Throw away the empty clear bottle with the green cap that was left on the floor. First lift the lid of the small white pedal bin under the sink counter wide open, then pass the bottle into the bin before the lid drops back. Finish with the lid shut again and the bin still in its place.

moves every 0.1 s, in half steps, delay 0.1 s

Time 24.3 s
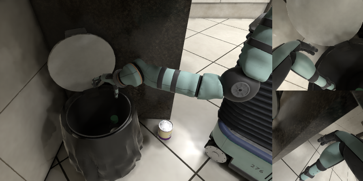C541 R557534439500600500427500568081t513490603i518589604m503590605e613450472 L464610380471595514585533459081t512510603i518412604m503411605e562569332

L485396513507510513500e478488486
L483396512507510513500e471484485
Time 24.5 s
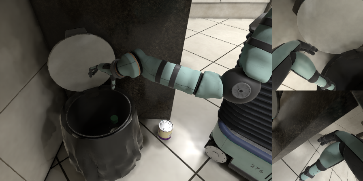C541 R557534439500600500427500568081t513490603i518589604m503590605e613450472 L462598382466592517582538457081t512511603i518411604m503411606e561567330

L482400514509510512500
L483402519509510512500
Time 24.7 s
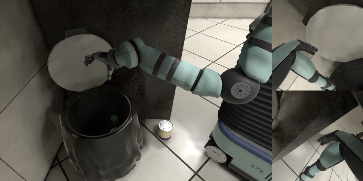C541 R557534439500600500427500568081t513490603i518589604m503590605e613450472 L459587383462590521578543455081t512511603i518411604m503411606e558566328

L479414531507508510500
L472426547506508509500
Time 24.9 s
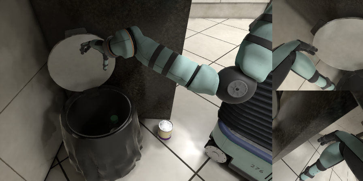C541 R557534439500600500427500568081t513490603i518589604m503590605e613450472 L457576385459588525574548453081t512511603i518411604m503411606e554564327

L465442562504508508500
L461458574504506505500
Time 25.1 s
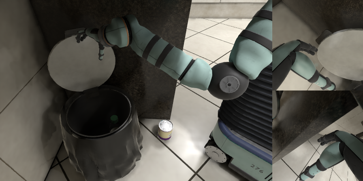C541 R557534439500600500427500568081t513490603i518589604m503590605e613450472 L454568391457586528571551452081t512511603i518411604m503411606e549561329

L461470581503504502500
L463482578503504502500
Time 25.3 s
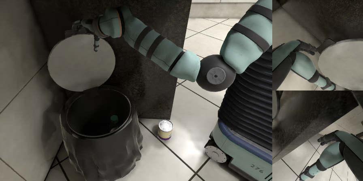C541 R557534439500600500427500568081t513490603i518589604m503590605e613450472 L449564399456585531569553451081t512511603i518411604m503411606e543559335

L469498570
L475512559
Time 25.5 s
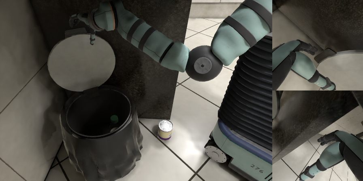C541 R556534439500600500427500568081t513490603i518589604m503590605e613450472 L445562408456584532568554451081t512511603i518411604m503411606e538557342

L483524542
L492532524
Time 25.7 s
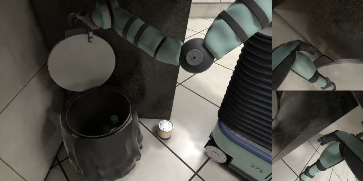C541 R557534439500600500427500568081t513490603i518589604m503590605e613450472 L441564414456584533568554450081t512511603i518411604m503411606e536555348

L497528513
L500520503
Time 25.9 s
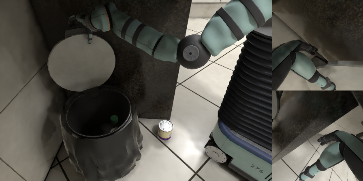C541 R557534439500600500427500568081t513490603i518589604m503590605e613450472 L440568417456584533568554450081t512511603i518411604m503411606e535554351

L503508500
hold
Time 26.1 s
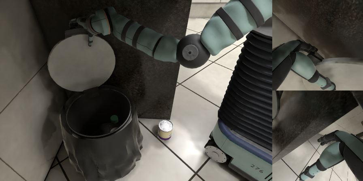C541 R557534439500600500427500568081t513490603i518589604m503590605e613450472 L440571418456584533568555451081t512511603i518411604m503411606e535554351

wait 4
L504494501
hold
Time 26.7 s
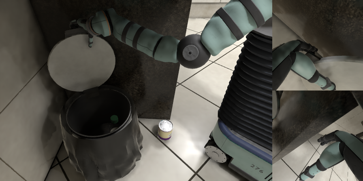C541 R557534439500600500427500568081t513490603i518589604m503590605e613450472 L440571418456584533568555451081t512511603i518411604m503411606e535554351

hold
hold
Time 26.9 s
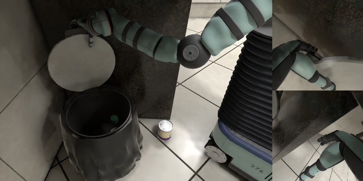C541 R557534439500600500427500568081t513490603i518589604m503590605e613450472 L440571418456584532568555451081t512511603i518411604m503411606e535555351

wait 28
L504494498
L507496490
L511498478
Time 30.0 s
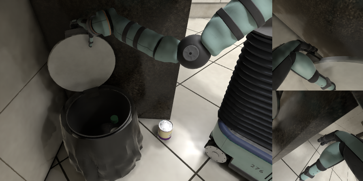C541 R557534439500600500427500568081t513490603i518589604m503590605e613450472 L440571418456584533568555450081t512511603i518411604m503411606e536555351

L520500460499500502500e518516473
L528502443
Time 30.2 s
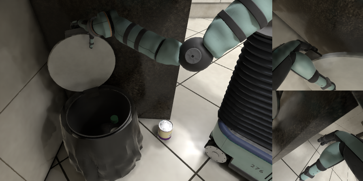C541 R557534439500600500427500568081t513490603i518589604m503590605e613450472 L442571414456584532568555450081t512511603i518411604m503411606e536555349

L535504431
L538508421
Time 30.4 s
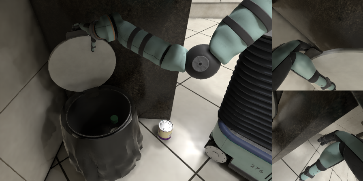C541 R557534439500600500427500568081t513490603i518589604m503590605e613450472 L445572407456584532567555450081t512511603i518411604m503411606e540558344

L540514415
L537518412
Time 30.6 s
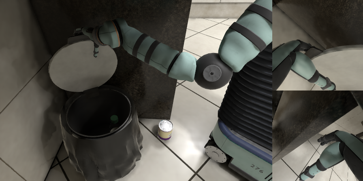C541 R557534439500600500427500568081t513490603i518589604m503590605e613450472 L449574398456584532567555450081t512511603i518411604m503411606e544560336

L526526409500496500500
L515534408502494501500
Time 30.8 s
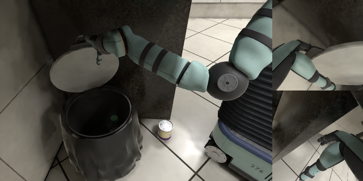C541 R557534439500600500427500568081t513490603i518589604m503590605e613450472 L453576388455584532568555451081t512511603i518411604m503411606e548560326

L507542412503492502500
L503550417502490504500
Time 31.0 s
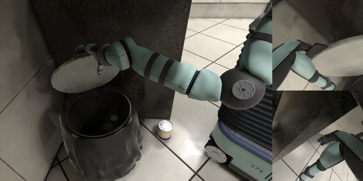C541 R557534439500600500427500568081t513490603i518589604m503590605e613450472 L454581378454583531568556453081t512511603i518411604m503411606e552559318

L508560423501488506500
L517568432504486505500
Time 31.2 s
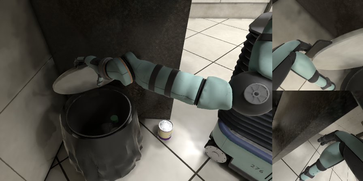C541 R557534439500600500427500568081t513490603i518589604m503590605e613450472 L454587369451582530569557456081t512511603i518411604m503411606e555558313

L524576443504484505500
L526580449502484507500
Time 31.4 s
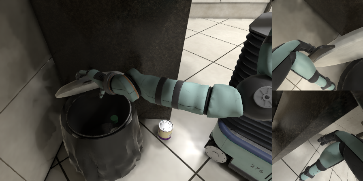C541 R557534439500600500427500568081t513490603i518589604m503590605e613450472 L456596362448581529571559461081t512511603i518411604m503411606e558557309

L524580458502486507500
L522576464501486506500
